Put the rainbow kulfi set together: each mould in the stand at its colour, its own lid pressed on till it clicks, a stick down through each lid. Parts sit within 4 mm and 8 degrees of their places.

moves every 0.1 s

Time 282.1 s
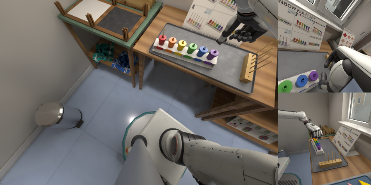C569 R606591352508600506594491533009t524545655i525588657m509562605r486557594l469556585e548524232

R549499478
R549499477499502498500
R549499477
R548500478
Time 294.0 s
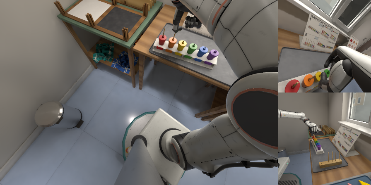C569 R561594375512599505592487538009t524545655i525589657m509562599r486559590l469557580e544527254

R547491481500501500500r500500503l501500502
R548494481m500500503r500499502l501500502
R549496481500501500500m500500502r500499502l500500502
R549497480500502500500
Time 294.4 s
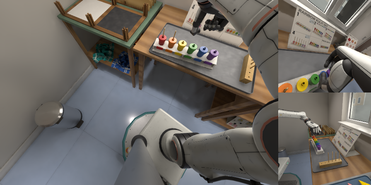C569 R581592367511599504592488537009t524545655i525589657m509561605r486558593l469557583e548525245

R549498479r500499501l501499502
R548499480l501499501
R548499481500502499500r500500501l501499501
R550499480
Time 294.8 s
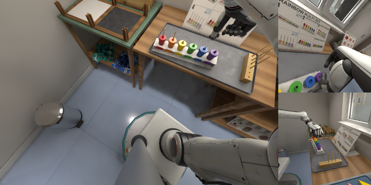C569 R602591359510599504593489535009t524545655i525589657m509561605r486557594l470556584e549524238

R550499480500502500500
R549499481
R549499481500502499500
R548499480
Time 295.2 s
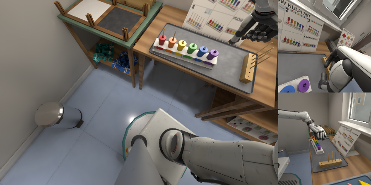C569 R623591350509600503594490533009t524545655i525589657m509561605r486557594l470556584e550524236

R549499480500502499500
R549500481
R548500481500502499500
R548500481
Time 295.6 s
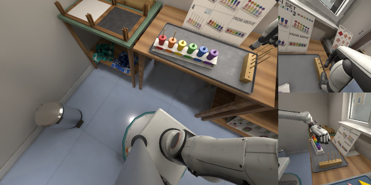C569 R644592342509600503595491531009t524545655i525589657m509561605r486557594l470556584e552524238

R547502481
R545504482500501499500
R538507485
R527508489
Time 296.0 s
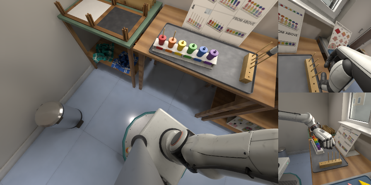C569 R662594336508600503595492531009t524545655i525589657m509561605r486557594l470556584e557525242

R514506494500501498500
hold
hold
hold
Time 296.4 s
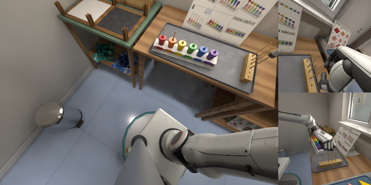C569 R664595335509600503595490530009t524545655i525589657m509561605r486557594l470556584e558525243

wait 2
R500499500
hold
R499499500
hold
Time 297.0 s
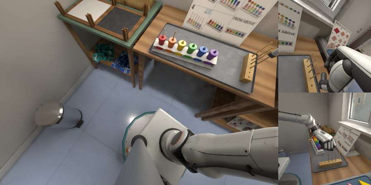C569 R664595335510599503595490530009t524545655i525589657m509561605r486557594l470556584e558525243

hold
hold
R500506503i500499499
R499513505t500504499i500495498m500500499r500500498l500500499
R499518504t500502500i500497500m500501500r500500499l500500501
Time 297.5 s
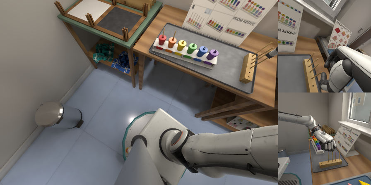C569 R664598336510600502595490530007t524546654i525588656m509561605r486557594l470556584e559525244

R499518501501500500500t500502499i500497499l501500500
R500517499t501507497i501493497m500500497r500500497l501501498
R500513498t500499500i500499500m500500501r500500501l501500500
R500509499t500502499i500496499m500500499r500500499l500500499
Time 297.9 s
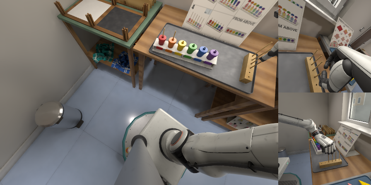C569 R664605337509600503595490530000t525551653i526582655m509561603r486557592l470556583e559525245

R500506499t499498502i499502502m500500502r500500502l500499502
Rt500501500i500498499m500501500r500501500l500500501
R499500499t500499501i500502501m500500502r500500501
Rt500499501r500500501
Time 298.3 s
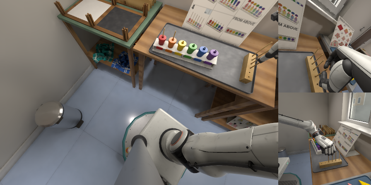C569 R664607337510599503595490530002t524549654i526584656m509561605r486557593l470556584e560525245

hold
Rt500503500i500498500
R500499499t500505500i500495500
R500499498t500505500
Rt500504500i501495500
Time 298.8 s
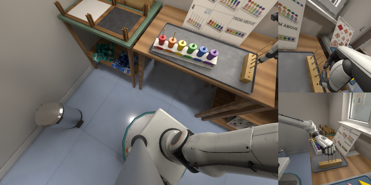C569 R664607336510599503595490530000t525554654i526580657m509561606r486557594l470556585e560525245

Rt500503500i501495500
Rt500503500i501495500
Rt500500499i500499499m500501499r500500499
Rt501501498i500499498m500500496r500500496l501500497
Rt500503498i500497498m500499495l501500496
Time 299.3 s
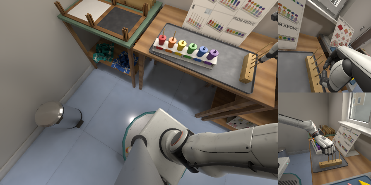C569 R664607336510599503595490530000t525554654i526578657m509562604r486557592l470556584e560525245

Rm500500495r500500496
Rm500500496r500500496l500501497
Rm500500496r500501496l500501497
Rm500501497l500501497
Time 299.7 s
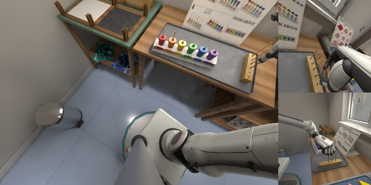C569 R664607336510599503595490530000t524555654i526577657m509561598r486557587l470557579e560525245

hold
Rm500501499r499501499
R500497499
R500487499
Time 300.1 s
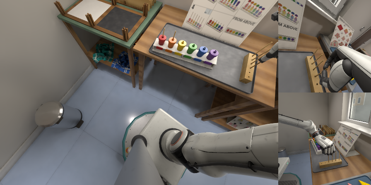C569 R664606336510599503595490530000t524555654i526577657m509563596r486558585l469557577e560525245

R500474500
R497462501
R493457502
R484458505
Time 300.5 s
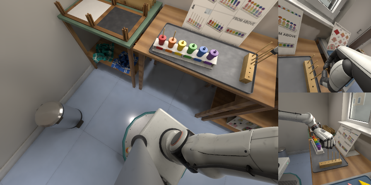C569 R662590337510599503595490530000t524555654i526578657m509563596r486558585l469557577e558525243

R475464508
R465471512499499500500
R458476514499498500500
R452483517500498501500
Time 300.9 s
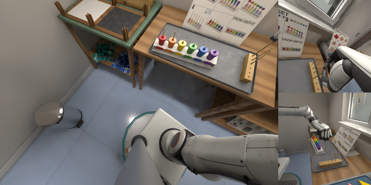C569 R646579343511599503594489531000t524555654i526578657m509563596r486558585l469557577e553524240

R450489518
R449495518500498501500
R449497518
R449499518499498501500
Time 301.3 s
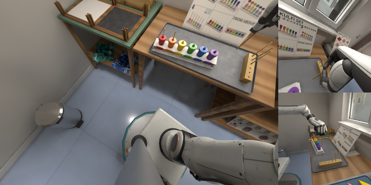C569 R625576351511599504594489533000t524555654i526578657m509563596r486558585l469557577e550524237

R449500518
R450501518500498502500
R450501518500498502500
R449501518
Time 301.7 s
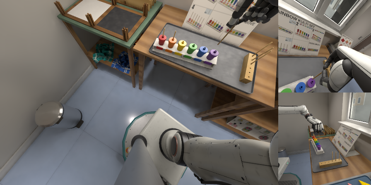C569 R603576359510599504593489535000t524555654i526578657m509563596r486558585l469557577e550524238

R450501518499498501500
R450501518
R449501518
R449503518500499502500
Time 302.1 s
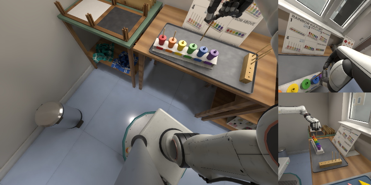C569 R581576367511599504593489536000t524555654i526578657m509563596r486558585l469557577e549524243

R453505517
R461508514500498501500
R472510510
R484507505
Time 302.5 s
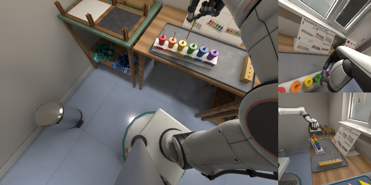C569 R566580372510599504592489538000t524555654i526578657m509563596r486558585l469557577e546525250

R495503501
hold
hold
hold
hold
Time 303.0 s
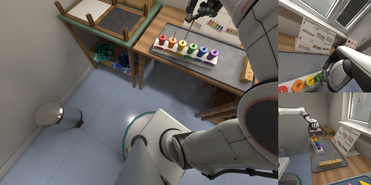C569 R565580372509599504592490538000t524555654i526578657m509563596r486558585l469557577e546526250

R501499499
hold
R501499498
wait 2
Rt501503500r500501499
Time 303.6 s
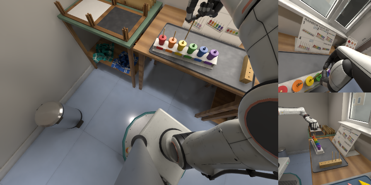C569 R566580372509599504592490538000t524555654i526578657m509563596r486558585l469557577e546526250

R500502500
R500506500
R500509500
R500507499
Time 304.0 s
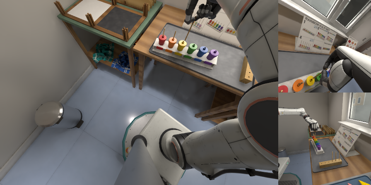C569 R565583372509599504592490538000t525555655i526578657m509563596r486559585l469557577e546526250

R500505499
R501505499
R501504499
hold
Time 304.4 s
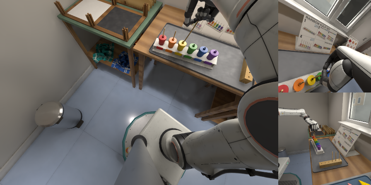C569 R566585372509599504592490538000t525556655i526576656m509563596r486559585l469557577e546526250

Rt500501499i500498499
hold
hold
hold
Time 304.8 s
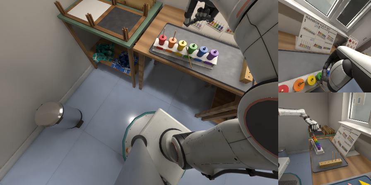C569 R566585372509599504592490538000t525557654i526576656m509563596r486559585l469557577e546526250

hold
Ri500499500
Rr500500501
Rm500500501
